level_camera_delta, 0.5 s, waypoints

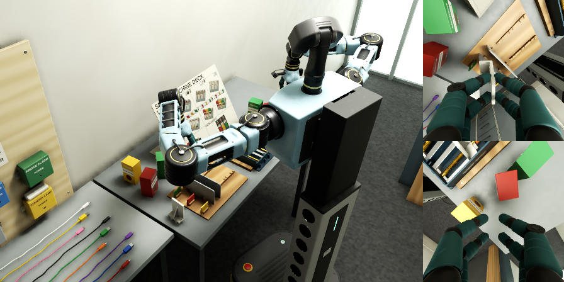R 353 983 1556, 0 100 0, -27 0 96, 16, tips 18 -16 131, 19 16 131, -19 16 131, -19 -16 131. L -84 959 1116, 23 96 -15, 96 -21 16, 2, tips 19 7 131, 19 -10 131, -19 -10 130, -19 9 130. Base. Camera 1948, 0 63 78, 100 -1 0

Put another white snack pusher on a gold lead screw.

R500500500500500500501t500499500i500500500m500500500r500499500 L556493623505543500498t500490495i500517491m500514493r500486493 B500500500
